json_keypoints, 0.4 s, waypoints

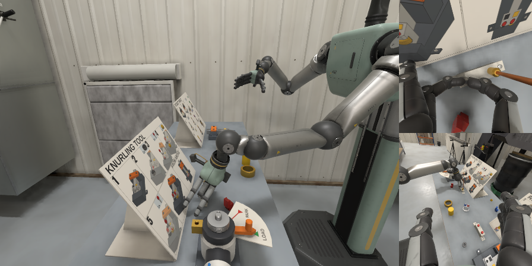R 506 -120 345, 42 83 -37, 91 -37 21, 126, tips 0 -75 145, 23 74 147, 0 74 147, -23 74 147. L 714 358 29, 35 -14 -93, -37 -93 0, 3, tips 0 12 128, 23 -94 136, 0 -8 130, -23 -95 136. Base. Camera 657 925 475, 11 -93 -35, -99 -11 -3
{"right": {"points": [455.3, -219.5, 389.6, 439.7, -93.3, 329.8, 572.0, -147.1, 360.4], "thumb": [0.0, -75.3, 145.1], "index": [23.0, 73.6, 146.7], "middle": [0.0, 73.6, 146.7], "ring": [-23.0, 73.6, 146.7]}, "left": {"points": [671.2, 374.4, 140.2, 709.3, 347.2, 29.2, 717.7, 368.2, 29.2], "thumb": [0.0, 12.1, 127.9], "index": [23.0, -93.9, 136.4], "middle": [0.0, -8.1, 130.0], "ring": [-23.0, -94.9, 135.8]}, "base": [0.0, 0.0, 0.000]}

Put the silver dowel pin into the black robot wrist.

{"right": {"points": [455.6, -219.7, 389.8, 440.0, -93.6, 330.0, 572.4, -147.3, 360.7]}, "left": {"points": [669.8, 380.2, 162.4, 708.3, 354.1, 51.3, 715.7, 372.7, 51.3], "thumb": [0.0, 11.2, 127.0], "index": [23.0, -89.8, 139.1], "middle": [0.0, -6.5, 128.9], "ring": [-23.0, -90.0, 138.2]}}
